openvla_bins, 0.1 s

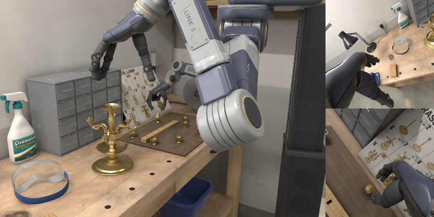R -27 -6 1638, 0 96 27, -99 -4 13, 41, tips 15 19 124, 24 75 126, 6 75 125, -10 41 66, -21 39 60. L -82 -74 702, 0 96 28, 96 8 -27, 96, tips 15 12 123, 21 -106 124, 4 -106 125, -13 -107 122, -28 -104 102. Base. Camera 536, 0 -96 -28

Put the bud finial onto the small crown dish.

128 128 128 128 128 127 107 128 130 128 128 126 128 128 127 128 128 128 128 128 128 128 128 128 128 128 128 128 255 128 128 128 128 128 128 128 128 128 128 128 128 128 128 128 128 128 128
